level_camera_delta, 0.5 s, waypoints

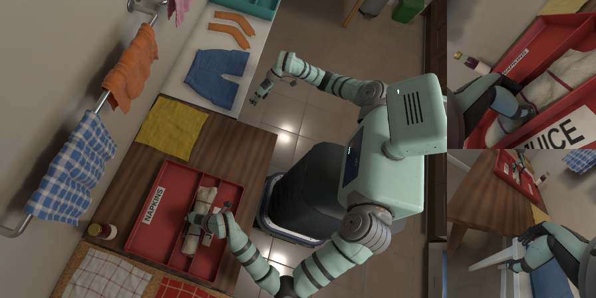R 238 936 617, 0 100 0, -81 0 -59, 43, tips 13 11 104, 18 67 105, 4 68 105. L -21 997 105, -1 100 0, 97 1 -22, 21, tips 13 -23 105, 17 -58 106, 4 -56 105. Base. Camera 1024, 8 92 37, 100 -8 0

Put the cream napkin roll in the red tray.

R501500500500500500500t500500500i500500500m500500500 L500498500500500502499t500500500i500500499m500499500 B499500500
